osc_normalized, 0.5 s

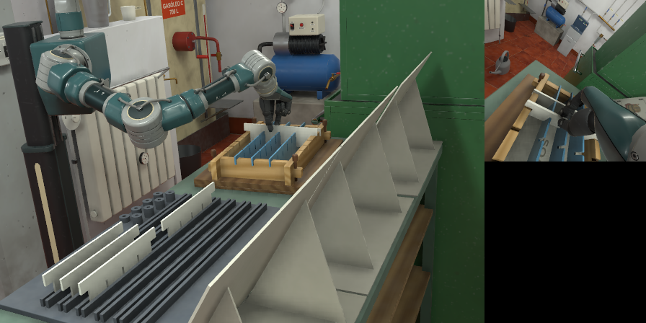R 626 -81 98, -3 6 -100, 38 92 5, 0, tips 15 39 125, 24 52 126, 6 54 125, -10 43 56, -22 41 51. Base. Camera 719 -1637 551, -11 94 -34, 99 9 -7

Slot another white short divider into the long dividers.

[0.002, -0.003, -0.065, 0.000, 0.000, 0.000, 0.99, 0.000, 0.000, 0.000, 0.000, 0.000, 0.000, 0.000, 0.000, 0.000, 0.000, 0.000, 0.000, 0.000, 0.000, 0.000, 0.000, 0.000, 0.000]
